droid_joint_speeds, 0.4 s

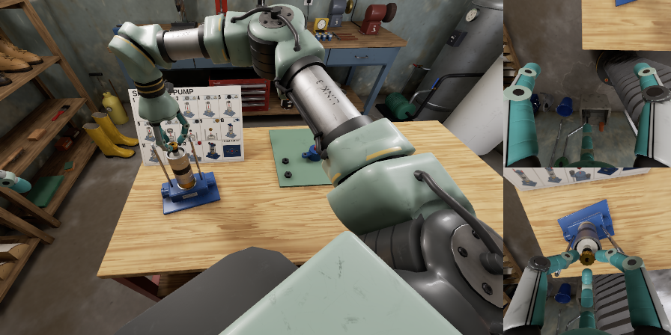R joints 106 19 -109 72 -102 99 -3, 589 -111 254, 0 0 -100, -92 -39 0, 29, tips 0 -22 147, 20 11 146, -20 11 147. L joints 119 44 -93 106 -109 125 -70, 438 216 395, 0 0 -100, 0 -100 0, 142, tips 0 82 147, 71 -41 147, -71 -41 147. Torso joints 426. Base. Head -35 48. Camera 92 -44 640, 55 -38 -74, -57 -82 0

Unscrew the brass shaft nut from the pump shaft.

[-0.06, 0.02, 0.12, 0.00, -0.12, 0.10, 2.16, 0.79, 0.000, 0.000, 0.000, 0.000, 0.000, 0.000, 0.000, 0.000, 0.000, 0.00, 0.00, 0.00, 0.00, 0.00, 0.00, 0.00, 0.00, 0.000, 0.000, 0.000, 0.000, 0.000, 0.000, 0.000, 0.000, 0.000, 0.000, 0.000, 0.000, 0.000, 0.00, 0.00]
